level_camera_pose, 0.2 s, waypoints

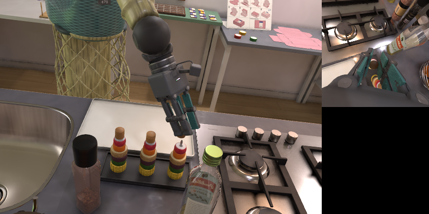R 108 409 528, 45 82 -34, -59 -1 -80, 23. Base. Camera 592, 6 56 82, 99 -11 0
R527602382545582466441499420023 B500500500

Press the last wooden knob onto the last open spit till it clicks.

R528603380545582466440499420014
